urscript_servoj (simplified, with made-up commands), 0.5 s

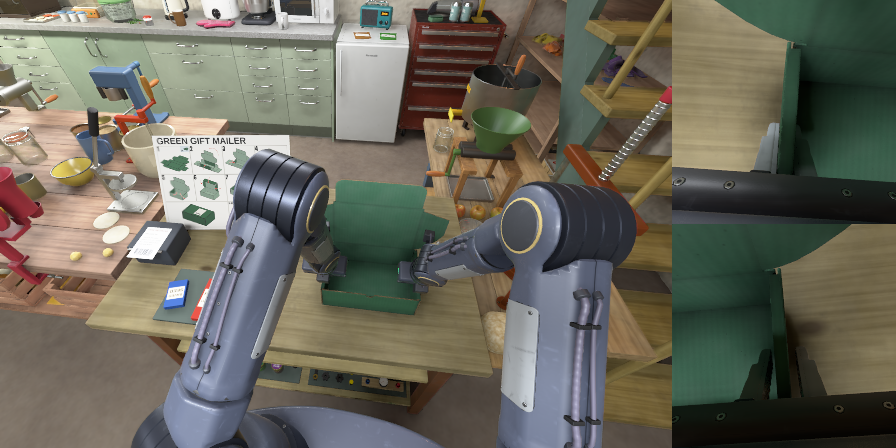R joints -23 52 -16 105 -70 11 75, 540 -105 33, 42 3 -91, 7 -100 0, 24. L joints -31 56 -31 107 -21 3 37, 527 135 22, 40 3 -91, 6 -100 0, 9. Torso joints 527. Base. Head 11 47. Camera 50 15 741, 67 14 -73, 20 -98 0
right: servoj([-0.3997, 0.9125, -0.2830, 1.8250, -1.2285, 0.1855, 1.3042])
right: rq_move(200)
left: servoj([-0.5487, 0.9715, -0.5414, 1.8731, -0.3698, 0.0460, 0.6508])
left: rq_move(233)
set_torso([0.527])
set_base([0.000, 0.000, 0.0000])
set_head([0.2001, 0.8120])

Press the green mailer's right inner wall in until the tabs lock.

right: servoj([-0.1591, 0.9093, 0.0284, 1.7103, -1.0127, 0.4692, 0.9603])
right: rq_move(209)
left: servoj([-0.5543, 0.9933, -0.5564, 1.8763, -0.3679, 0.0094, 0.6550])
left: rq_move(236)
set_base([0.000, 0.000, 0.0001])
